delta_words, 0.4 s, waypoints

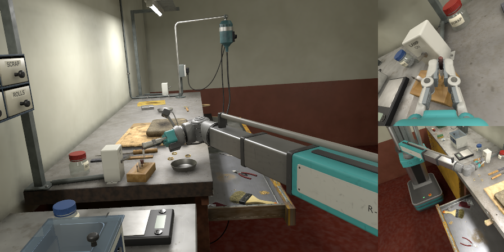R -158 296 985, -94 14 -32, -20 52 83, 5. Camera 605, -2 24 97, 100 6 0

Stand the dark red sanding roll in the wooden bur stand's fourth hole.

R left 2 down 10 near 10 tipaway 1 tipright 3 close 5
